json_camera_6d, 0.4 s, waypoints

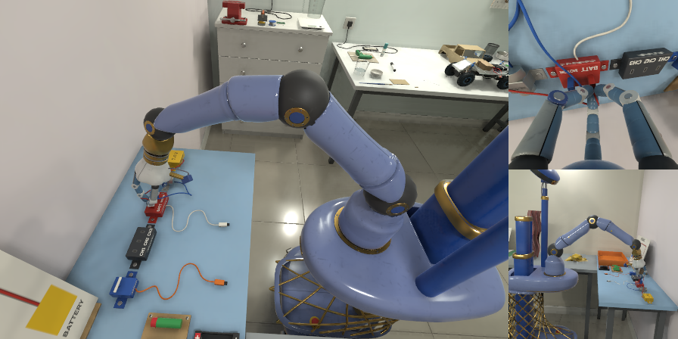R -304 85 688, -35 75 55, -51 34 -79, 2, tips 0 -8 146, 9 6 146, -8 4 146. Base. Camera 635, 6 -69 -72
{"arm": {"position": [-0.304, 0.085, 0.688], "rotation": [0.784, 0.562, -0.264, -0.509, 0.340, -0.791], "gripper": 0.002, "thumb": [0.000, -0.008, 0.146], "index": [0.009, 0.006, 0.146], "middle": [-0.008, 0.004, 0.146]}, "base": [0.000, 0.000, 0.000]}

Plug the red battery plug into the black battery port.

{"arm": {"position": [-0.303, 0.084, 0.687], "rotation": [0.161, 0.638, -0.753, -0.920, -0.179, -0.348], "gripper": 0.019, "thumb": [0.000, -0.016, 0.146], "index": [0.015, 0.008, 0.146], "middle": [-0.017, 0.010, 0.146]}, "base": [0.001, 0.000, 0.000]}
